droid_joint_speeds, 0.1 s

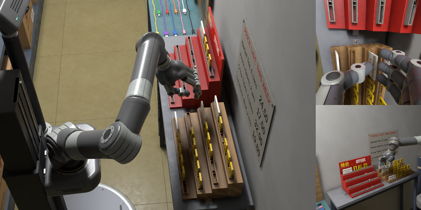R joints 55 54 118 119 -106 104 45, 525 141 165, 48 -1 -88, 88 -3 48, 11, tips 0 -4 171, 30 31 178, 0 30 178, -30 31 178. Torso joints 551. Camera 291 -1091 1448, 7 68 -73, 99 -12 -2

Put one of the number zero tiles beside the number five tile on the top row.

[0.53, 0.32, 0.23, 0.50, -0.04, 0.01, -0.06, 0.93, 0.000, 0.000, 0.000, 0.000, 0.000, 0.000, 0.000, 0.000, 0.000, 0.000, 0.000, 0.000, 0.003]
